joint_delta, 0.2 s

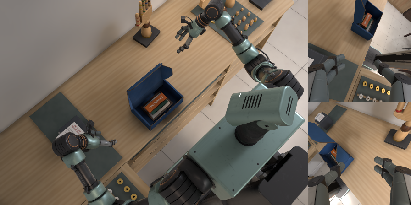R joints 23 30 101 63 -99 66, 548 -263 238, 26 52 -81, 68 -69 -23, 69, tips 0 -44 146, 12 42 147, -12 43 147. L joints 14 39 105 77 -109 51, 439 280 211, -7 -53 -84, -88 -37 30, 70, tips 0 44 146, 12 -43 147, -12 -43 147. Torso joints 781. Base. Camera 66 337 1402, 28 -25 -93, -68 -73 -1

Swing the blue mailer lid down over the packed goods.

R521494463528478574501t500500500i500500500m500500500 L520479468513496578499t500500500i500499500m500499500 B500500500
